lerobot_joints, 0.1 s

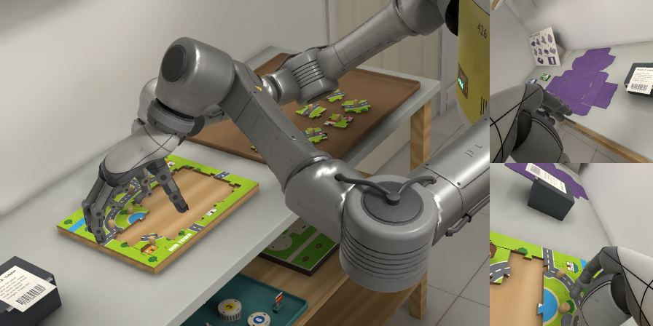R joints 40 32 -34 84 36 -65 19, 766 -221 841, 2 -1 -100, 94 33 1, 11, tips 17 31 122, 18 71 124, 7 47 75, -11 44 68. L joints 69 56 -52 113 54 -96 78, 694 224 1111, -1 0 -100, -97 -26 1, 104, tips 9 10 133, 25 -112 135, 6 -113 135, -11 -113 131. Torso joints 732. Base. Camera 570 1200 1764, -3 -85 -52, -99 9 -10
{"right_j1.pos": 40.4, "right_j2.pos": 31.9, "right_j3.pos": -33.7, "right_j4.pos": 83.7, "right_j5.pos": 35.8, "right_j6.pos": -64.6, "right_j7.pos": 18.7, "right_grip.pos": 11, "right_thumb_x.pos": 16.5, "right_thumb_y.pos": 31.3, "right_thumb_z.pos": 122.2, "right_index_x.pos": 18.1, "right_index_y.pos": 71.0, "right_index_z.pos": 124.2, "right_middle_x.pos": 7.2, "right_middle_y.pos": 46.8, "right_middle_z.pos": 75.1, "right_ring_x.pos": -10.9, "right_ring_y.pos": 43.8, "right_ring_z.pos": 67.5, "left_j1.pos": 69.4, "left_j2.pos": 56.4, "left_j3.pos": -52.4, "left_j4.pos": 112.8, "left_j5.pos": 53.5, "left_j6.pos": -96.0, "left_j7.pos": 78.1, "left_grip.pos": 100, "left_thumb_x.pos": 8.8, "left_thumb_y.pos": 9.9, "left_thumb_z.pos": 133.1, "left_index_x.pos": 24.9, "left_index_y.pos": -112.4, "left_index_z.pos": 134.9, "left_middle_x.pos": 6.5, "left_middle_y.pos": -112.6, "left_middle_z.pos": 135.3, "left_ring_x.pos": -11.3, "left_ring_y.pos": -113.2, "left_ring_z.pos": 131.3, "t1.pos": 731.9, "forward.pos": 0.0, "left.pos": 0.0, "turn_left.pos": 0.0}

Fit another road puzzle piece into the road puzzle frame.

{"right_j1.pos": 38.0, "right_j2.pos": 35.9, "right_j3.pos": -32.4, "right_j4.pos": 89.6, "right_j5.pos": 37.2, "right_j6.pos": -66.9, "right_j7.pos": 20.3, "right_grip.pos": 14, "right_thumb_x.pos": 16.3, "right_thumb_y.pos": 29.3, "right_thumb_z.pos": 122.2, "right_index_x.pos": 18.1, "right_index_y.pos": 73.0, "right_index_z.pos": 124.2, "right_middle_x.pos": 7.2, "right_middle_y.pos": 46.9, "right_middle_z.pos": 78.7, "right_ring_x.pos": -10.9, "right_ring_y.pos": 43.2, "right_ring_z.pos": 70.5, "left_j1.pos": 69.5, "left_j2.pos": 56.4, "left_j3.pos": -52.4, "left_j4.pos": 112.9, "left_j5.pos": 53.6, "left_j6.pos": -96.2, "left_j7.pos": 78.1, "left_grip.pos": 100, "left_thumb_x.pos": 8.8, "left_thumb_y.pos": 9.9, "left_thumb_z.pos": 133.1, "left_index_x.pos": 24.9, "left_index_y.pos": -112.4, "left_index_z.pos": 134.9, "left_middle_x.pos": 6.5, "left_middle_y.pos": -112.6, "left_middle_z.pos": 135.3, "left_ring_x.pos": -11.3, "left_ring_y.pos": -113.2, "left_ring_z.pos": 131.3, "t1.pos": 731.3, "forward.pos": 0.0, "left.pos": 0.0, "turn_left.pos": 0.0}
